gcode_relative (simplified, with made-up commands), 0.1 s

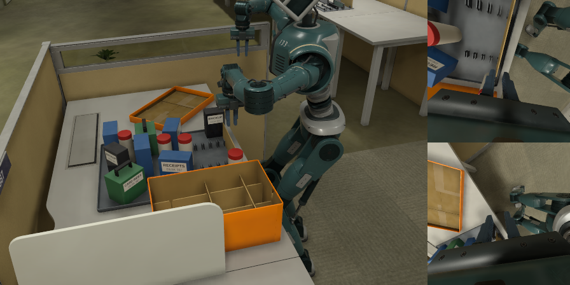R 274 -267 319, 1 0 -100, -100 0 -1, 26. L 321 192 201, 0 0 -100, -97 -26 0, 17. Base. Camera 294 1526 949, 6 -84 -53, -100 -5 -4

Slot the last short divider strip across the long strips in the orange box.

T2 G91 G1 X2.5 Y-13.6 Z-3.5
